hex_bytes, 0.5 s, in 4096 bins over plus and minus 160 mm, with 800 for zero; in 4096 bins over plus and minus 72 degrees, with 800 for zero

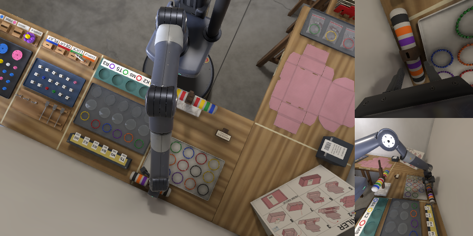R -109 1035 -260, -14 94 -30, 39 34 86, 55. Base. Camera 1108, -1 100 7, 100 1 0

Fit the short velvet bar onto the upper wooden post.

81F7FAA1B80B7FC804808800800800
